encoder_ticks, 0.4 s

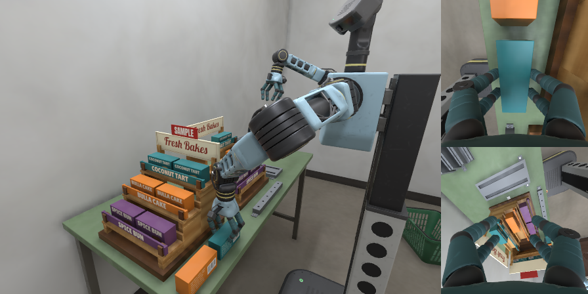R joints 105 69 -79 105 109 -100 -117, 443 -278 412, 9 23 -97, -93 37 0, 54, tips 18 -35 131, 19 35 131, -19 34 131, -19 -35 131. L joints 71 83 -113 115 67 -54 -140, 327 368 31, 0 -1 -100, 100 0 0, 42, tips 19 29 130, 19 -29 131, -19 -29 131, -19 29 131. Torso joints 763. Base. Camera 4 895 532, 52 -80 -31, -84 -54 0
3240,2837,1153,3247,3293,910,716,54,18,-35,131,19,35,131,-19,34,131,-19,-35,131,2857,2991,768,3360,2812,1431,458,42,19,29,130,19,-29,131,-19,-29,131,-19,29,131,763,0,0,2048

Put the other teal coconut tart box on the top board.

3240,2838,1153,3248,3293,910,716,54,18,-35,131,19,35,131,-19,34,131,-19,-35,131,2882,3031,792,3405,2831,1382,444,27,19,21,129,19,-15,127,-19,-15,127,-19,14,127,763,0,0,2048
